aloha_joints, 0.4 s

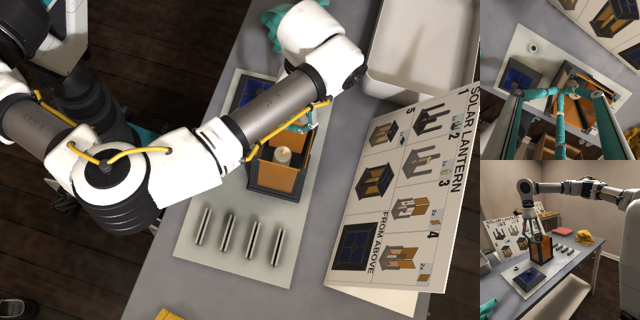R joints 109 19 -97 82 -78 90 -36, 559 27 158, 1 -1 -100, 14 -99 1, 0, tips 0 -8 198, 4 3 199, -4 3 199. Torso joints 275. Camera 644 -431 1027, -15 36 -92, 91 40 1
[1.905, 0.331, -1.684, 1.423, -1.363, 1.574, -0.630, 0.00, 0.000, -0.008, 0.198, 0.004, 0.003, 0.199, -0.004, 0.003, 0.199, 0.275]

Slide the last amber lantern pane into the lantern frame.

[1.976, 0.298, -1.666, 1.420, -1.302, 1.619, -0.562, 0.03, 0.000, -0.012, 0.198, 0.008, 0.005, 0.198, -0.007, 0.005, 0.198, 0.276]
